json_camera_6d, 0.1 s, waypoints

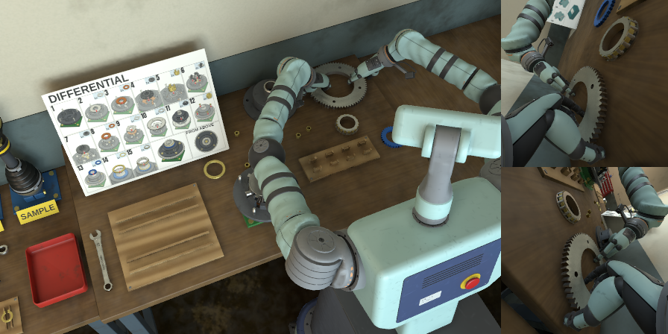R 343 -275 1533, -10 21 97, -96 26 -15, 37, tips 12 5 104, 13 73 105, 5 36 63. L 200 -235 1511, -8 21 97, -96 26 -13, 37, tips 11 -5 104, 13 -73 105, 5 -36 62. Base. Camera 1180, -1 -52 -85
{"right": {"position": [0.343, -0.275, 1.533], "rotation": [0.279, 0.944, -0.176, -0.955, 0.255, -0.148], "gripper": 0.037, "thumb": [0.012, 0.005, 0.104], "index": [0.013, 0.073, 0.105], "middle": [0.005, 0.036, 0.063]}, "left": {"position": [0.200, -0.235, 1.511], "rotation": [0.284, 0.942, -0.180, -0.956, 0.262, -0.135], "gripper": 0.037, "thumb": [0.011, -0.005, 0.104], "index": [0.013, -0.073, 0.105], "middle": [0.005, -0.036, 0.062]}, "base": [0.000, 0.000, 0.000]}

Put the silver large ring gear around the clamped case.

{"right": {"position": [0.343, -0.274, 1.537], "rotation": [0.281, 0.943, -0.179, -0.955, 0.256, -0.150], "gripper": 0.037, "thumb": [0.013, 0.005, 0.104], "index": [0.013, 0.073, 0.105], "middle": [0.005, 0.037, 0.062]}, "left": {"position": [0.199, -0.234, 1.515], "rotation": [0.283, 0.941, -0.184, -0.956, 0.262, -0.133], "gripper": 0.037, "thumb": [0.014, -0.006, 0.105], "index": [0.013, -0.073, 0.105], "middle": [0.005, -0.036, 0.062]}, "base": [0.000, 0.000, 0.000]}
